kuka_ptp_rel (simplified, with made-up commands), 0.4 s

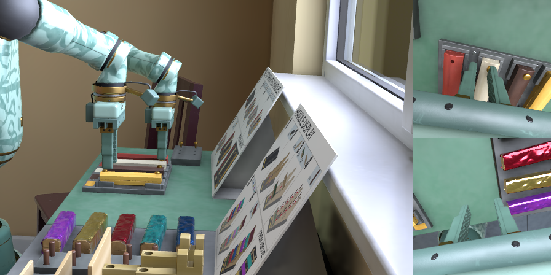R joints 104 79 -116 134 101 -88 96, 338 -328 126, 0 0 -100, -23 -97 0, 39. L joints 74 8 -84 76 98 -104 86, 495 -3 59, -1 -1 -100, -24 -97 1, 19. Torso joints 294. Camera 235 -1672 460, 21 95 -21, 98 -21 4

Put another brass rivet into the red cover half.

R: PTP_REL {A1 -0.14, A2 -0.17, A3 -0.06, A4 -0.18, A5 -0.13, A6 0.18, A7 -0.05}
L: PTP_REL {A1 1.09, A2 2.73, A3 1.19, A4 0.89, A5 1.84, A6 -0.95, A7 -1.83}
L: GRIP(21.7)
SET_torso({t1 0.8})
